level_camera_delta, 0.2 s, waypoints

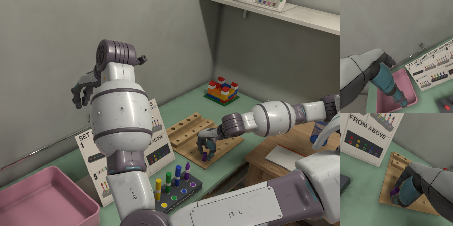R 219 1004 1236, 1 100 0, -58 0 82, 16, tips 22 31 153, 23 81 155, 9 54 93. L -192 585 908, 0 100 0, 77 0 -64, 119, tips 22 14 152, 30 -130 154, 6 -130 154. Base. Camera 1050, 3 54 84, 100 -6 0

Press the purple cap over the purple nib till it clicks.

R500501499500500500492t500506500i501494500m500500500 L500501499 B500500500
